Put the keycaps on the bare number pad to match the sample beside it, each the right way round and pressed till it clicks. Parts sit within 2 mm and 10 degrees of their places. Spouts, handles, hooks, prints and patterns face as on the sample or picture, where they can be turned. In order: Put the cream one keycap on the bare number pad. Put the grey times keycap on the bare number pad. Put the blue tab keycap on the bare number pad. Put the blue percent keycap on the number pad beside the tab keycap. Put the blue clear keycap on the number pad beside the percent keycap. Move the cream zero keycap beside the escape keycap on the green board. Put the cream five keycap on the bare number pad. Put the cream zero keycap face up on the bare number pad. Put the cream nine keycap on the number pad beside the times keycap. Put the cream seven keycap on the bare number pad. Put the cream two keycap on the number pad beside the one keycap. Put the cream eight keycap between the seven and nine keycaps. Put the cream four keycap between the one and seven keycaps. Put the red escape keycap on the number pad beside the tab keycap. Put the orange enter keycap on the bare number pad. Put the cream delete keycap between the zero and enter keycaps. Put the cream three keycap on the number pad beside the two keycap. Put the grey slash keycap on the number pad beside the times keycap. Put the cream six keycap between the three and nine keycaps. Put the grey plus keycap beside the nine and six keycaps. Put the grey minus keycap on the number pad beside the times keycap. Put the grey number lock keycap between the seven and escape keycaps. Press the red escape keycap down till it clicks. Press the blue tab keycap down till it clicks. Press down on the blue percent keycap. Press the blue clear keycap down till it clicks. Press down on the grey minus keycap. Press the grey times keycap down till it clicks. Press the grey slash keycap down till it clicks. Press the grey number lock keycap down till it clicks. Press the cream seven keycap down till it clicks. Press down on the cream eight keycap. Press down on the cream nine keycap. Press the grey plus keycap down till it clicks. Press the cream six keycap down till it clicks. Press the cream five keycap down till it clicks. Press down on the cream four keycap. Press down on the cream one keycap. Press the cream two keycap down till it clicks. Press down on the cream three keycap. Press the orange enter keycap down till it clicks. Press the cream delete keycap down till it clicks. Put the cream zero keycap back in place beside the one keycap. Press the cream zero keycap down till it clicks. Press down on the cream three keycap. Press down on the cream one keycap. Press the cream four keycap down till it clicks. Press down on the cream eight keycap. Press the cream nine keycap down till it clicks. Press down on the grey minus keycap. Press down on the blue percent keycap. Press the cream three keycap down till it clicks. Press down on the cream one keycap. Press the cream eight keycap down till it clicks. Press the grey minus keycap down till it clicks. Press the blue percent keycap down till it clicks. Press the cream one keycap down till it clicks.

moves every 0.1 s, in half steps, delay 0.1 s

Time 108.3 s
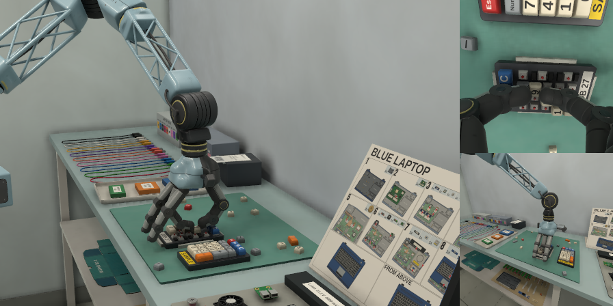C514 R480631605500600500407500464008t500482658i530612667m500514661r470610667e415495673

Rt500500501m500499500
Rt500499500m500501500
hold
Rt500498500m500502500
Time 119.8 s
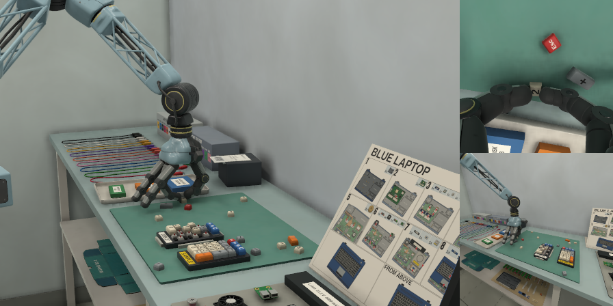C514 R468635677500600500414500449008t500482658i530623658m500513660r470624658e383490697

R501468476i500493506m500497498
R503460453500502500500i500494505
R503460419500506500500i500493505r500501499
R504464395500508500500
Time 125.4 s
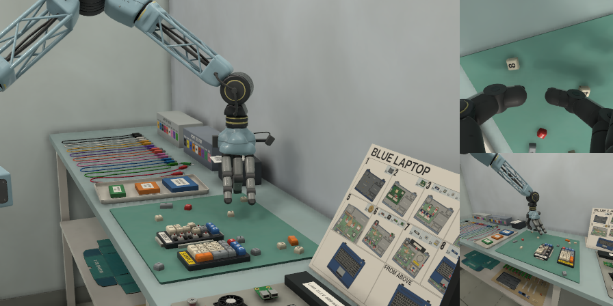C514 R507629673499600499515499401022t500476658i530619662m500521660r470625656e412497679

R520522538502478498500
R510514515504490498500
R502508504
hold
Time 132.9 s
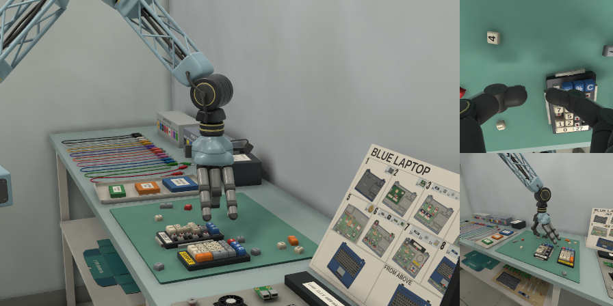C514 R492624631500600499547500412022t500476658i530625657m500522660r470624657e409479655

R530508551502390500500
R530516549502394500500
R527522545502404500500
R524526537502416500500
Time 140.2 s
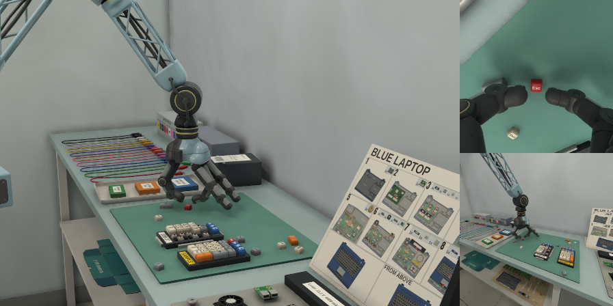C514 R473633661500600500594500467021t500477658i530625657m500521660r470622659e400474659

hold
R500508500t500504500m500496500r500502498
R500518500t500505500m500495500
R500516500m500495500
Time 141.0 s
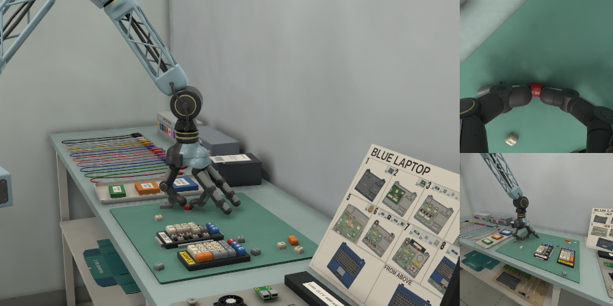C514 R473636661500600500594500467008t500483659i530625657m500514661r470621660e401476659

R500498498t500501498i500498502m500497498r500502498
R500492498i500493506m500496497r500499500
R501482492500504500500t500502498i500493506r500498501
R509468471500516500500i500493506m500496498r500499501
R520460443500532498500i500494505r500501499
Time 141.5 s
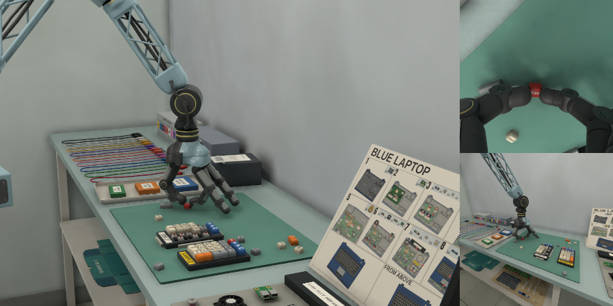C514 R473633660500600500594500465008t500482658i530619662m500514660r470615665e400474658

R530458412498550496500
R534466391498562498500i500499501
R539482383498566498500i500501499r500498502
R539496381496566496500i500502498r500496503
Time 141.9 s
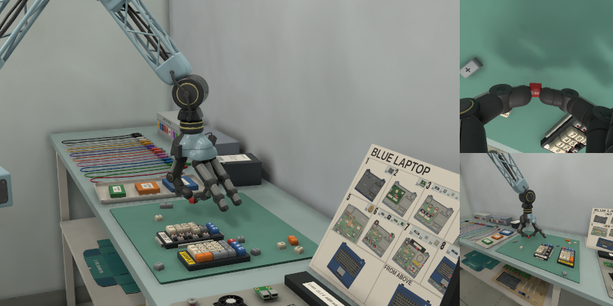C514 R479625641502600499574498433008t500482658i530615665m500514660r470617664e401473653

R536506391496560496500
R530510408496552498500r500499500e539530504
R519514439496534498500r500499500
R511510473498516498500r500498501
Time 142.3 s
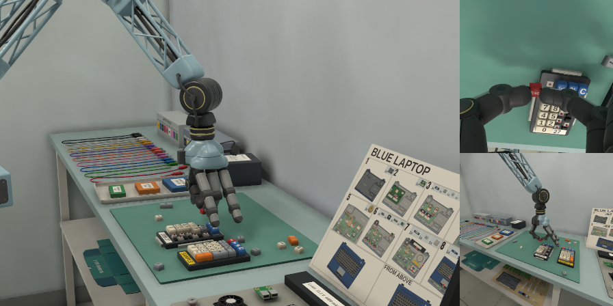C514 R486627619501600496541496409008t500482658i530612668m500514660r470613666e408478653

R503504492498506498500
hold
hold
hold
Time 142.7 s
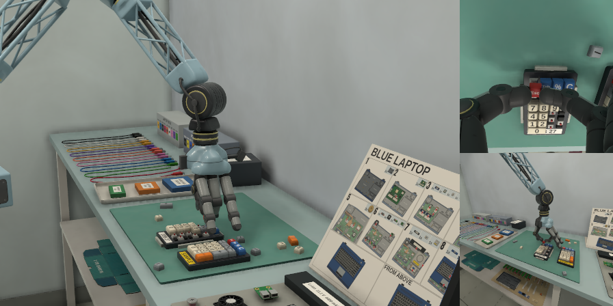C514 R487628617502600495536495407008t500482658i530611668m500514660r470611667e409479653

R500506500
R500512502
R500514500
R500512500
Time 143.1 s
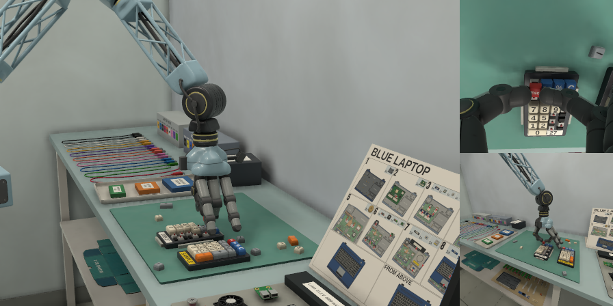C514 R487629618502600495537494407008t500482658i530611668m500514660r470611667e410480653

R498508500
hold
R500500500
hold
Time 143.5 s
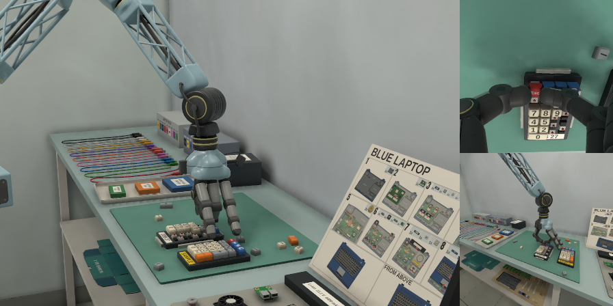C514 R487631617502600495537494407008t500482658i530611668m500514660r470611667e410480653

Rt500502499i500504497m500497499
Rt500501500i500502499m500499500
Rt500499500i500501500m500501500
hold
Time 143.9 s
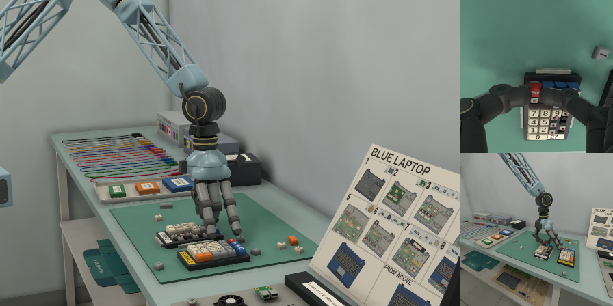C514 R487631617502600495537494407009t500482658i530613667m500514661r470611667e411480653

Rt500498500m500502500
Rt500496500i500505496m500505500r500506496
Rt500495500i500507494m500507500r500510493
Ri500510492r500510492
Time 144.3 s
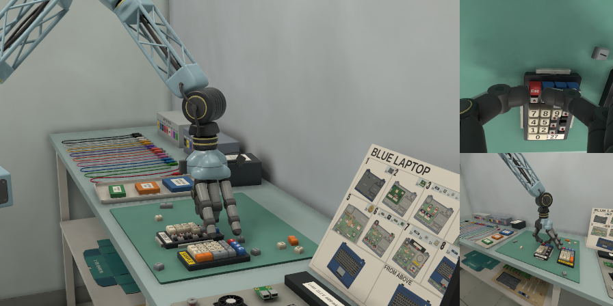C514 R487631617502600495537494407018t500478658i530613666m500519660r470618663e411480653

Rr500507494
Ri500509493r500505496
hold
Ri500504496
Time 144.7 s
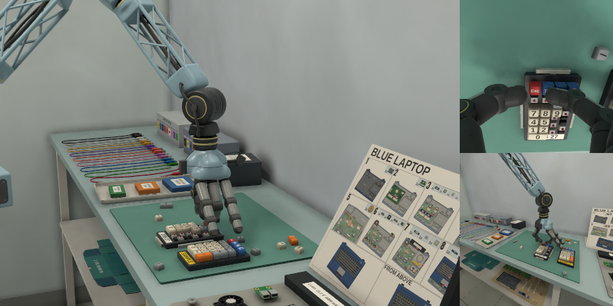C514 R487631617502600495537494407022t500476658i530622660m500521660r470624657e411480653

R500498500
R502492500
R506484499500496500500t500501500
R523476491502482502500
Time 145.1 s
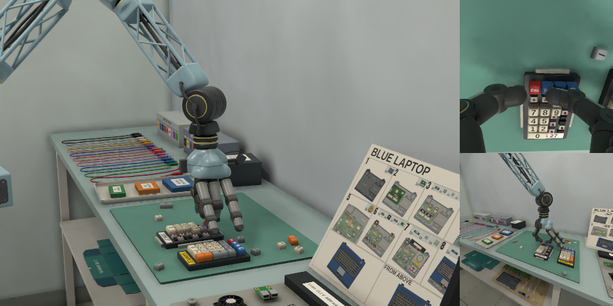C514 R488629617502600495539495408022t500476658i530624657m500522660r470624657e410479653

R544472483502464502500
R573476470502442502500
R596484463502424502500
R610494457504414502500
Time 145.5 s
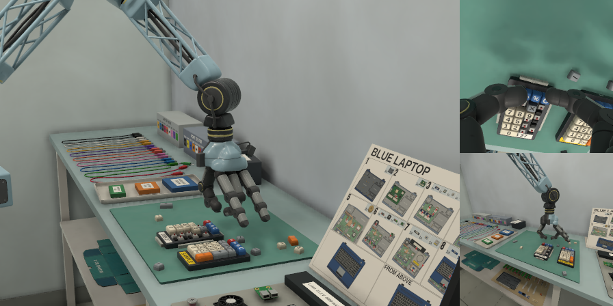C514 R501624612502600497570496429021t500477658i530624657m500522660r470624657e416481644

R614502457504410502500
R614512457502410502500
R612522457502412502500
R598532463502422502500
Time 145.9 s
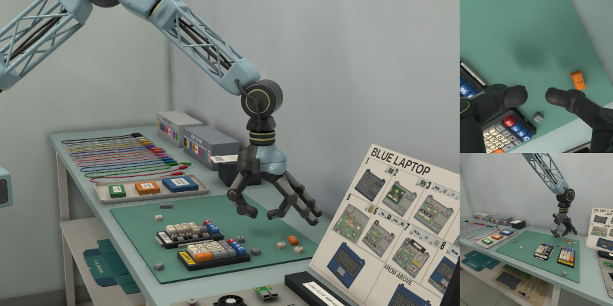C514 R528627602500600500600500493021t500477658i530624657m500522660r470624657e431493628

R579534469502438500500
R550530482502462500500
R525522493500482498500
R508510499500494498500
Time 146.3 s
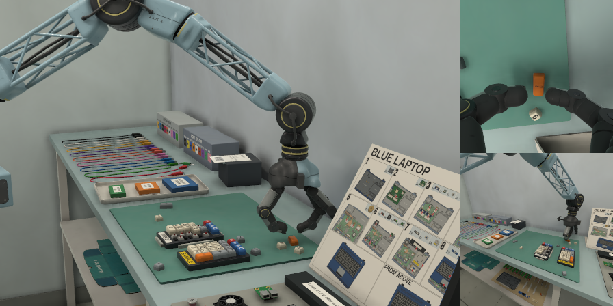C514 R537633599499600500598501518021t500477658i530624657m500522660r470624657e440505620

R500502502
hold
hold
R500510502t500502500m500498500
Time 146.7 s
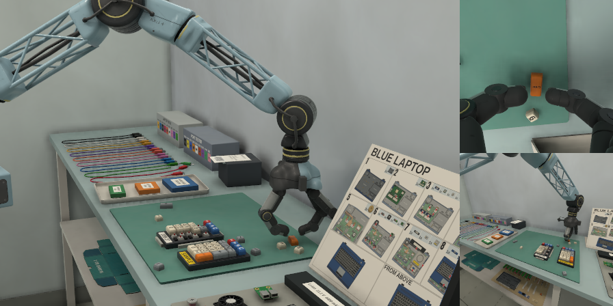C514 R537633599500600500598500518021t500477658i530624657m500522660r470624657e440505620

R500520502t500505500m500494500
R498518500500502500500
R498506500t500504500m500494500
Rt500503500m500494500
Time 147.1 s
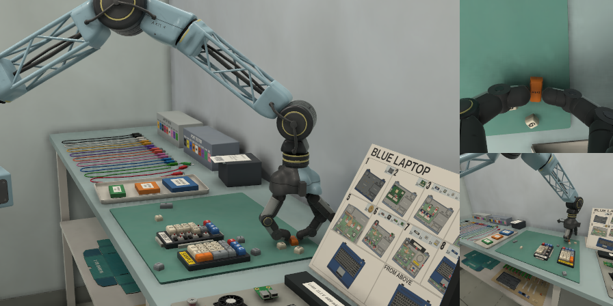C514 R537636599500600500598500518011t500481658i530624657m500516661r470624657e441506620

R500500500t500503500m500494500
R500502500t500504499m500494499
R500500500t500501499i500499501m500497498
R498494500500498500500t500501498i500494505m500496497r500497503
R494484501500496500500i500493506r500495504
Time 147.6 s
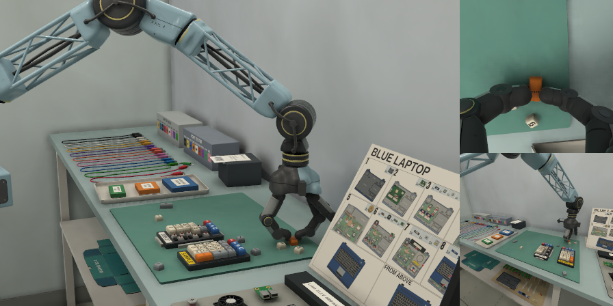C514 R537635599500600500598500518008t500482659i530623658m500513661r470624658e441506620

R478468498500484500500i500493506m500497498r500494505
R458458499500466500500i500493505e466446498
R427456498500444500500i500493505
R403462499500426500500r500501499
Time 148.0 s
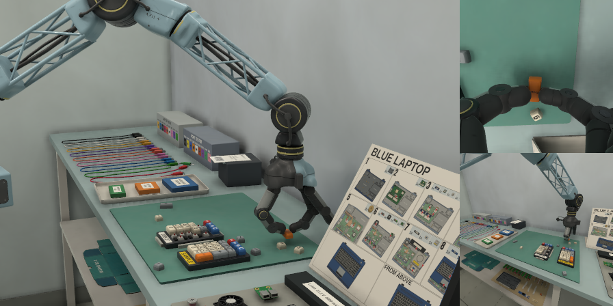C514 R528628599500600500591500541008t500481658i530614665m500513661r470615665e434495619

R397478498500422502500e435426477
R405488499500426502500e445442490
R411498500500430502500e451452497
R411498500502432502500e454454499
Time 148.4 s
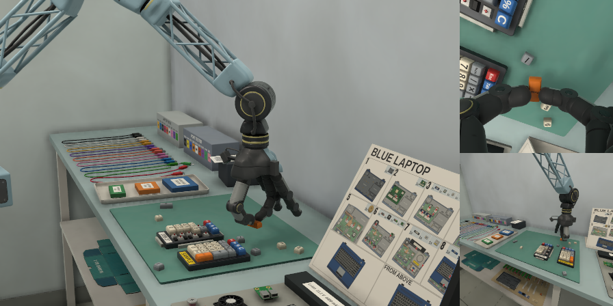C514 R508625599501600500557500582008t500481658i530611667m500513661r470613667e421481616

R411500498502432502500e454458499
R411500498500430502500e454460499
R409502498500430502500e454464501
R407504498500430502500e456466499
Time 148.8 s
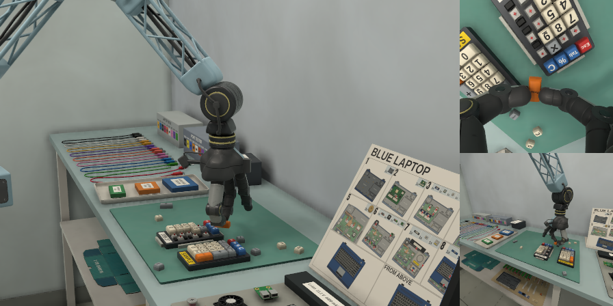C514 R492625598501600500516500599008t500481658i530611667m500513661r470613667e411472615

R413510500500432502500e462472502
R421512499500438500500e468476500
R444512500500456500500e480486500
R470510499500476502500
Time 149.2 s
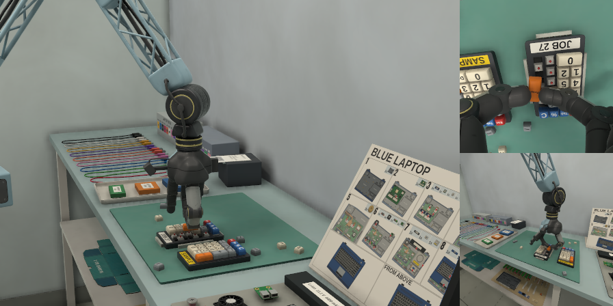C514 R474627598501600500470500595008t500481658i530611667m500513661r470613667e404467615

R490506499
hold
R498500500500500500500
R500500500
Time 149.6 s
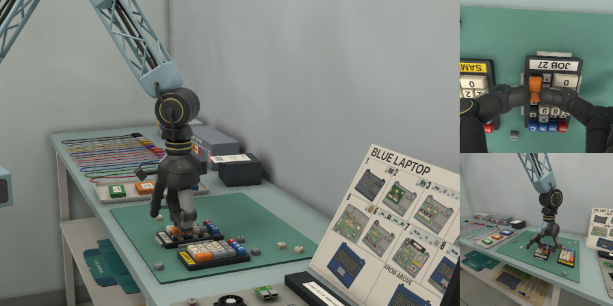C514 R472628598500600500463500593008t500481658i530611667m500513661r470613667e404467615

hold
R500504500
R500512500
R500516500
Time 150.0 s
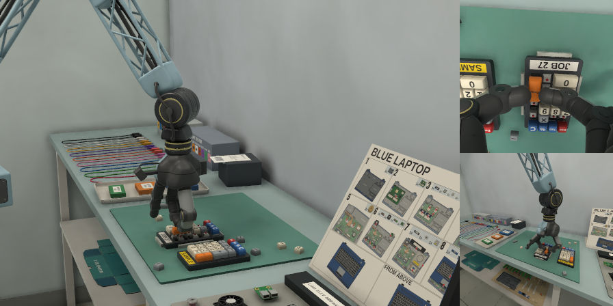C514 R472629598500600500463500593008t500481658i530611667m500513661r470613667e405468615

R500516500e513510509
R500510502
R500506502
Rt500502499i500499501m500497499
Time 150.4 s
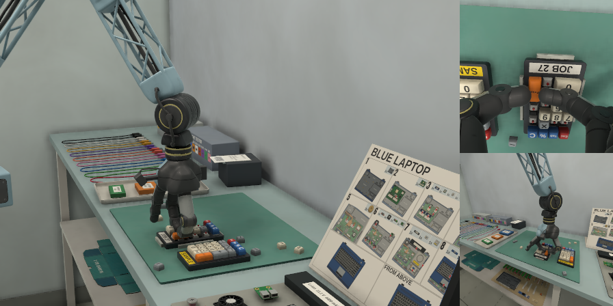C514 R472632598500600500463500593007t500481658i530611667m500512660r470613667e406469616

hold
Rr500505496
R500500500t500501499m500498499r500502499
Rt500499500i500501499m500500499r500501500
Rm500501500r500499500
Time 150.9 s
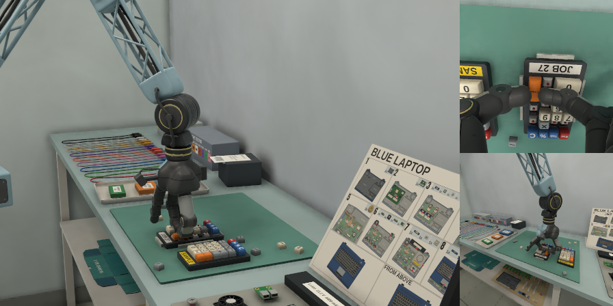C514 R472632598500600500463500593007t500481658i530611668m500512660r470614666e406469616

Rt500499500
Rt500497500i500504497m500505500r500503497
Rt500494500i500508494m500508500r500506496
Rt500495500i500510493r500514489
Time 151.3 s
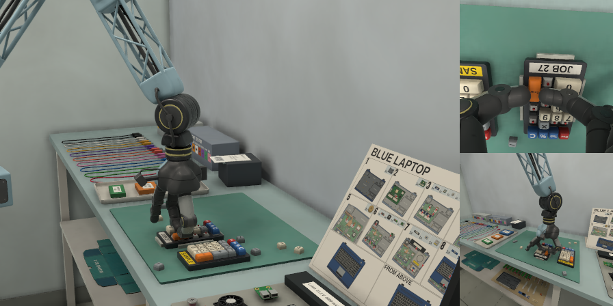C514 R472632598500600500463500593014t500479658i530615665m500516660r470610669e406469616

Rt500498500i500509493m500505500
Rr500507494
Ri500503497r500505496
Rr500505496
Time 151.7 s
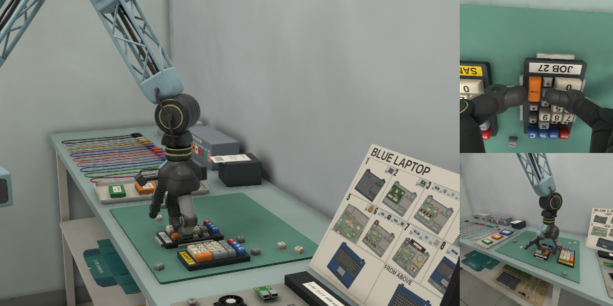C514 R472632598500600500463500593021t500476658i530623658m500521660r470617664e406469616

hold
R500494500r500505495
R498488502
R492478519500498500500r500504497
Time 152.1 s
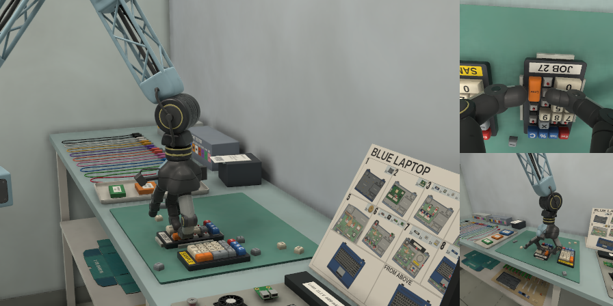C514 R472631598500600500463500593021t500476658i530624657m500521660r470621660e405468616

R483472544500496500500
R470472574500494500500r500504496
R461480597500492500500
R456496610500492500500
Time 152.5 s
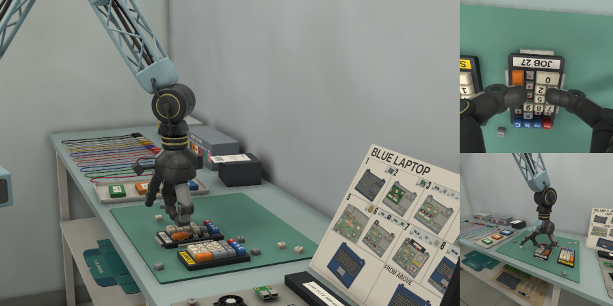C514 R466625612501600500459500591021t500476658i530624657m500521660r470625657e398463622

R455514614500492502500e480494557
R458526607500492502500e492502555
R461532597500492500500
R472530570500494500500
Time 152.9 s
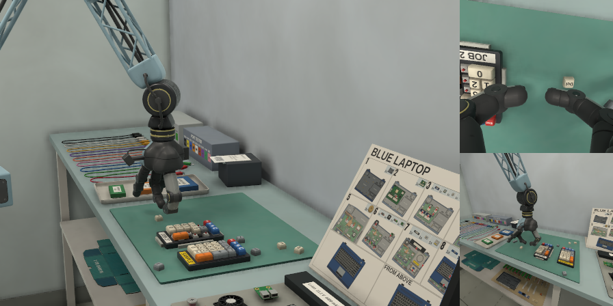C514 R458629632500600500455500589021t500476658i530624657m500521660r470625657e395463633

R484522538
R494514515
R498506504
hold
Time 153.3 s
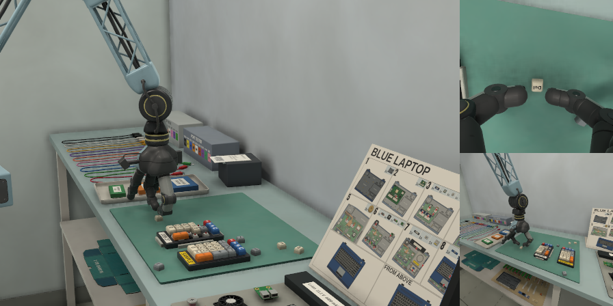C514 R455633640500600500453500588021t500476658i530624657m500521660r470625657e396465636

hold
hold
R500508500t500504500m500497500
R500518500t500505500m500495500
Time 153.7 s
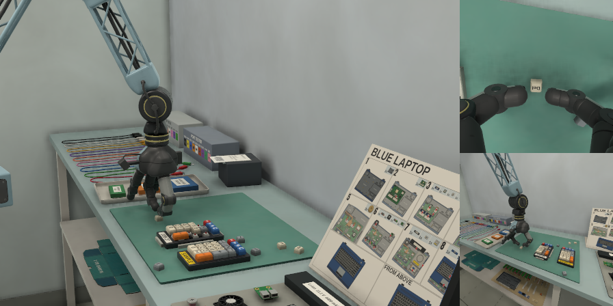C514 R455634640500600500453500588018t500478658i530624657m500520660r470625657e397465636

R500516498
R500506498t500504500m500495500
Rt500503500m500495500
R500502500t500503500m500495500
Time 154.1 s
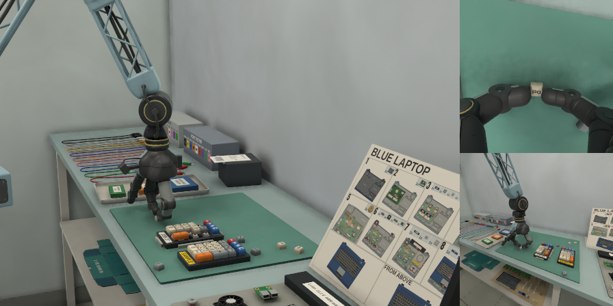C514 R455636640500600500453500588009t500482658i530624657m500515660r470625657e399466636

Rt500504500m500495500
R500500500t500500499m500499499r500499501
R500492500t500501498i500495504m500497498r500495505
R503482494i500494505r500493506
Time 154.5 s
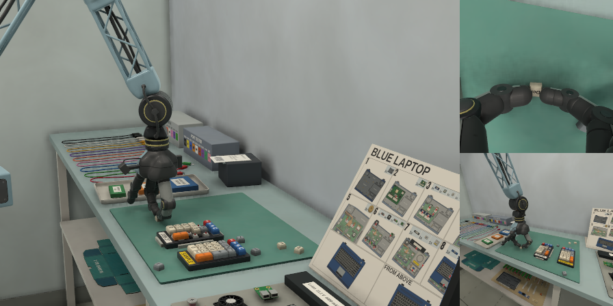C514 R455635640500600500453500588008t500482658i530622659m500514660r470623659e398466636

R509468473500502500500t500503498i500493505m500496498r500493506
R516460448500504500500t500503499i500494505
R525460423500506500500i500495504r500495504
R532468406500508500500
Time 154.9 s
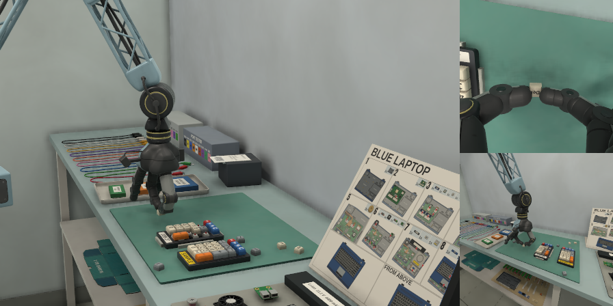C514 R459628630500600500455500590008t500482658i530616664m500514660r470617664e395463630

R535482397500510500500i500495504
R536496395500510500500e524510461
R531508404500508500500e531516468
R529512418500506500500
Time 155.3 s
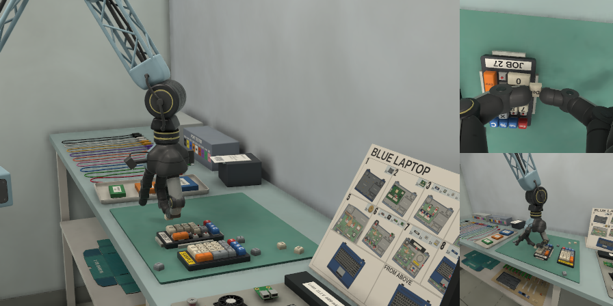C514 R466627607500600501462499592008t500482658i530611668m500514660r470614666e398464621

R516512448
R509508475
R501504494
hold
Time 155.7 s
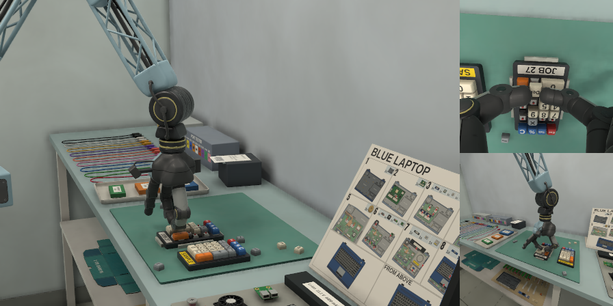C514 R468628601500600501463499593008t500482658i530611668m500514660r470614666e402466617

hold
hold
R500506500
R502512500
R502516500
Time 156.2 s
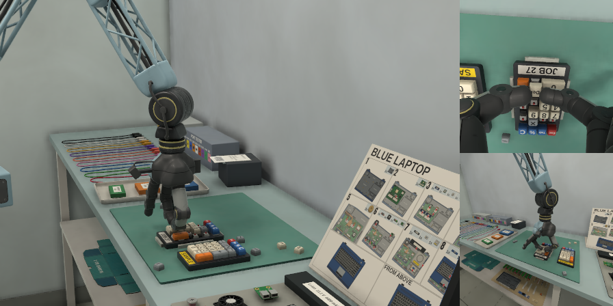C514 R468629601500600500463500593008t500482658i530611668m500514660r470614666e403466617

R500512500
R498506500
hold
hold
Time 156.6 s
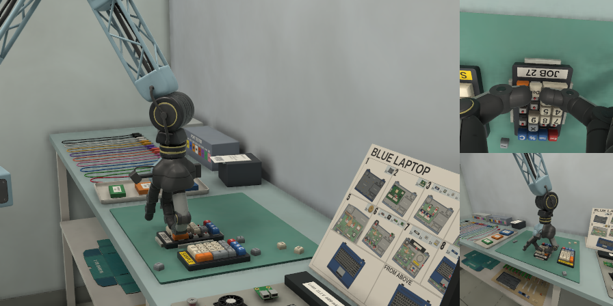C514 R468631601500600500463500593008t500482658i530611668m500514660r470614666e404467617

hold
Rt500502499
Rt500501499m500498499
Rt500499500m500501500
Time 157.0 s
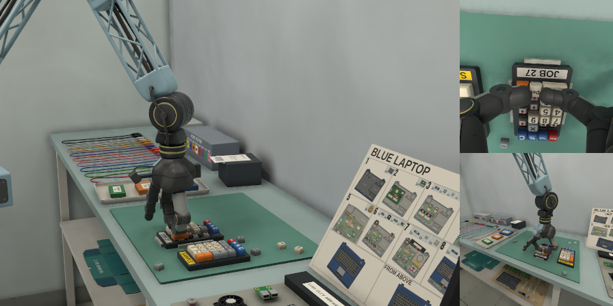C514 R468631601500600500463500593008t500482658i530611668m500514660r470614666e404467617

hold
Rt500499500
Rt500498500m500502500
Rt500497500m500503500
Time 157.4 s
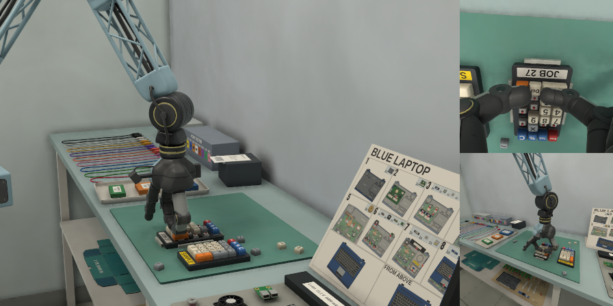C514 R468631601500600500463500593010t500481658i530611668m500515660r470614666e404467617

Rt500493500i500502498m500506500r500502499
Rt500493500i500508494r500506495
Rt500494500i500510492r500508494
Rt500496500i500510492r500508494
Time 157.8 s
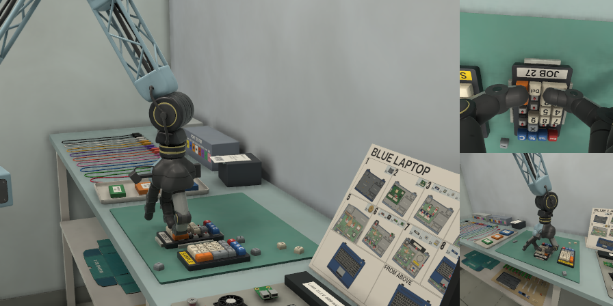C514 R468631601500600500463500593022t500475658i530617663m500520660r470619662e404467617

Rt500499500i500507495r500505495
Rt500502500r500503497
Rt500503500i500502498r500503498
hold
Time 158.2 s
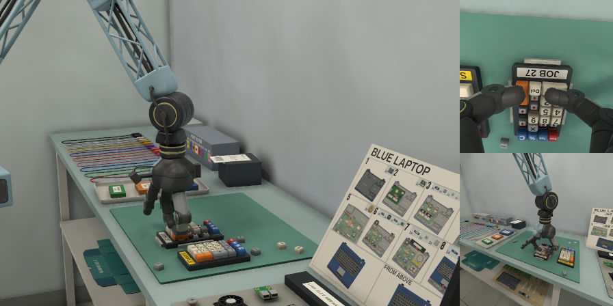C514 R468631601500600500463500593023t500474658i530624658m500521660r470621661e404467617

R502496500r500503497
R502490498
R514480496
R534474494500502500500
